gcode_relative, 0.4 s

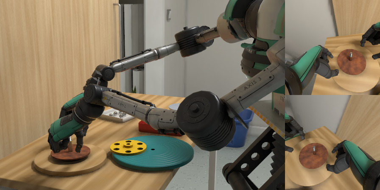R 587 -270 867, -1 36 -93, 100 -1 -2, 30, tips 15 16 124, 15 78 125, 6 44 74, -10 40 66, -22 39 60. L 590 -121 870, 0 -36 -93, -100 -1 0, 30, tips 15 -16 125, 15 -78 125, 6 -44 74, -10 -40 66, -21 -39 60. Base. Camera 423 933 1292, -5 -97 -25, -100 5 -1

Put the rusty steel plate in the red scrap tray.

T1 G91 G1 X1.8 Y6.8 Z-28.1 A0.0 B0.0 C0.0 S30.2
T2 G91 G1 X-0.2 Y-5.8 Z-30.4 A0.0 B0.0 C0.0 S30.4
